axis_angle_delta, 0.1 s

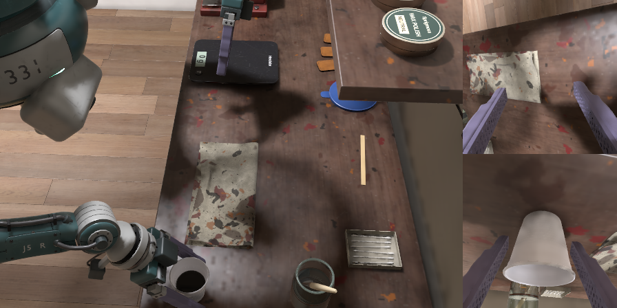R 413 51 29, 37 44 -82, -77 64 0, 74. L 120 366 153, 23 -42 -88, -63 62 -46, 80. Camera 724 -142 790, -49 43 -76, 67 75 -1

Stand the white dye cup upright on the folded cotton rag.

right position: 0.0 0.0 0.0; rotation: -0.39 -0.37 -0.85 0.1; gripper: 7.3
